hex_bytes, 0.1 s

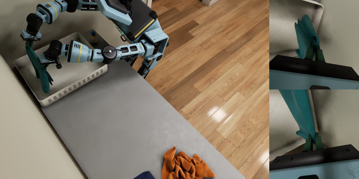R -654 1083 993, -42 86 -28, -66 -50 -56, 10. L -519 1085 829, -57 82 -6, -66 -50 -56, 9. Base. Camera 1367, 5 84 53, 100 -6 0

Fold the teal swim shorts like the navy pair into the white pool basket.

7FB78E854800800800F3282078984D7FC81B7F7F3F800800800
